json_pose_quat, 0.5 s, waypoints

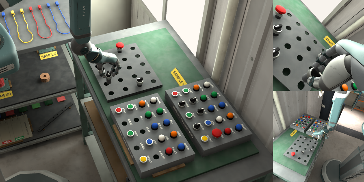R 501 -42 132, 0 0 -100, 99 -13 0, 22, tips 15 28 124, 21 64 125, 4 65 126. Camera -113 -1072 1276, 41 56 -72, 82 -58 2
{"arm": {"position": [0.501, -0.042, 0.132], "rotation": [0.001, 0.751, 0.660, 0.001], "gripper": 0.022, "thumb": [0.015, 0.028, 0.124], "index": [0.021, 0.064, 0.125], "middle": [0.004, 0.065, 0.126]}}

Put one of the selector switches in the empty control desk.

{"arm": {"position": [0.446, -0.235, 0.128], "rotation": [-0.001, 0.880, 0.476, 0.001], "gripper": 0.007, "thumb": [0.016, 0.038, 0.122], "index": [0.021, 0.057, 0.124], "middle": [0.004, 0.061, 0.124]}}
